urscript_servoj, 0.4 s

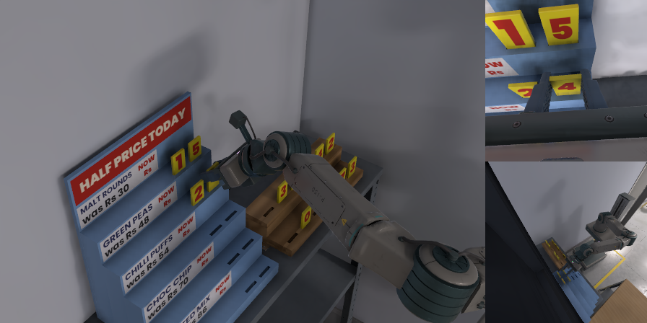R joints -73 73 -91 88 -81 -45 -34, 721 301 254, 78 11 -62, 13 -99 0, 35. Torso joints 533. Camera 1 970 1121, 52 -55 -65, -72 -69 0
servoj([-1.2767, 1.2746, -1.5868, 1.5442, -1.4111, -0.7917, -0.5906])
rq_move(174)
set_torso([0.533])

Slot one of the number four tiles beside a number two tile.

servoj([-1.2779, 1.2864, -1.5693, 1.5544, -1.3879, -0.7751, -0.6077])
rq_move(197)
